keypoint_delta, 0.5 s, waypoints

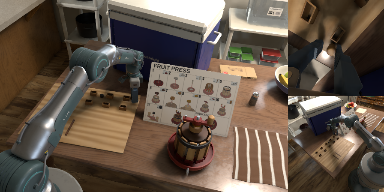R -34 912 1011, 0 100 0, -14 0 99, 37. Base. Camera 1706, 2 67 74, 100 -2 0

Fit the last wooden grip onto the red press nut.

R500501500495500536505500463 B500500500
